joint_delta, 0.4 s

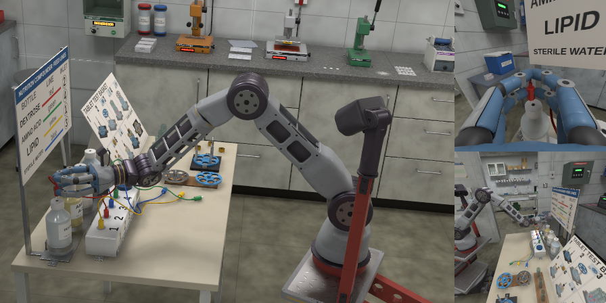R joints -20 42 97 139 57 -61, 1012 400 220, 61 80 0, 79 -60 -6, 0, tips 18 -2 146, 18 8 147, -18 13 145, -18 -12 145. Torso joints 330. Base. Camera -1 1514 1025, 38 -82 -42, -89 -45 7

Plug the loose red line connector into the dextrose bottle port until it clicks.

R501514494502506495500t500523484i500465477m500469482r500530482 B500500500
